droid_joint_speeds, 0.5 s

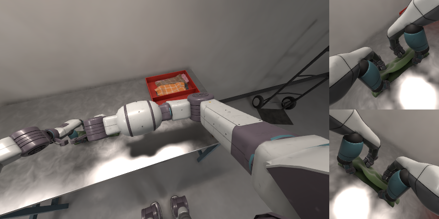R joints 73 10 -89 106 18 -86 86, 539 245 38, 0 8 -100, 98 18 1, 41, tips 21 27 153, 30 88 155, 5 89 155. L joints 73 81 -88 121 37 -34 54, 540 357 38, -1 -7 -100, -97 22 0, 40, tips 21 -28 153, 30 -89 155, 6 -89 154. Torso joints 512. Base. Head -14 54. Camera 163 -18 673, 56 -14 -81, -25 -97 0

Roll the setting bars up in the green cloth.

[-0.01, 0.00, 0.00, -0.01, -0.01, 0.01, 0.00, 0.67, 0.000, 0.003, 0.000, 0.000, 0.000, 0.000, 0.000, -0.003, 0.000, -0.01, -0.01, 0.00, -0.01, -0.01, 0.01, 0.01, 0.66, 0.000, 0.000, 0.000, 0.000, 0.000, 0.000, 0.000, 0.000, 0.002, 0.000, 0.000, 0.000, 0.000, 0.00, 0.00]
